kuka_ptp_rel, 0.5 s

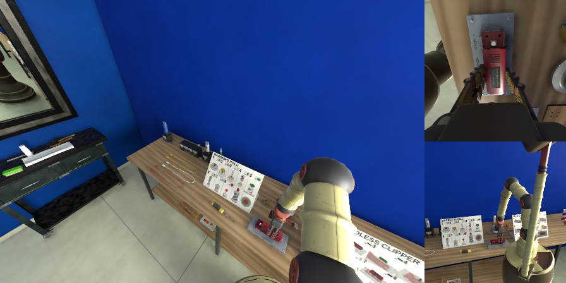R joints 34 15 49 99 -1 17 -79, 394 -248 54, -1 0 -100, 71 -70 0, 49. Torso joints 306. Base. Camera 61 176 1014, 80 -13 -59, -16 -99 0

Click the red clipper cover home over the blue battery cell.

PTP_REL {A1 -0.17, A2 0.96, A3 0.23, A4 -0.72, A5 -0.17, A6 -0.39, A7 0.33}
GRIP(39.5)
